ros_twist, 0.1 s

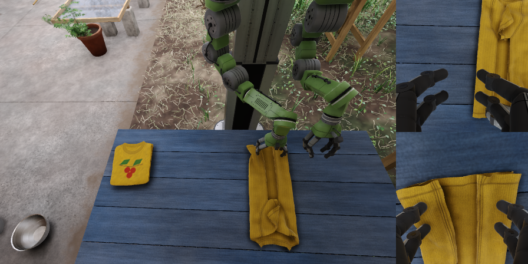R 425 52 853, 1 -1 -100, 7 100 0, 99, tips 18 -58 147, 18 58 146, -18 58 147, -18 -58 146. L 506 196 1001, 37 0 -93, 0 -100 0, 40, tips 19 28 146, 18 -28 147, -18 -28 146, -18 28 146. Base. Camera 905 -229 1750, -55 -8 -83, -5 100 -6

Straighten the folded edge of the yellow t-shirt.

right_twist: {linear: {x: 0.014, y: -0.003, z: -0.039}, angular: {x: 0.00, y: 0.09, z: 0.00}}
right_gripper: {position: 0.100}
right_thumb: {thumb_x: 0.000, thumb_y: 0.000, thumb_z: 0.000}
right_index: {index_x: 0.000, index_y: 0.000, index_z: 0.000}
right_middle: {middle_x: 0.000, middle_y: 0.000, middle_z: 0.000}
right_ring: {ring_x: 0.000, ring_y: 0.000, ring_z: 0.000}
left_twist: {linear: {x: 0.000, y: 0.000, z: 0.000}, angular: {x: 0.00, y: 0.00, z: 0.00}}
left_gripper: {position: 0.040}
left_thumb: {thumb_x: 0.000, thumb_y: 0.000, thumb_z: 0.000}
left_index: {index_x: 0.000, index_y: 0.000, index_z: 0.000}
left_middle: {middle_x: 0.000, middle_y: 0.000, middle_z: 0.000}
left_ring: {ring_x: 0.000, ring_y: 0.000, ring_z: 0.000}
cmd_vel: {linear: {x: 0.000, y: 0.000}, angular: {z: 0.00}}
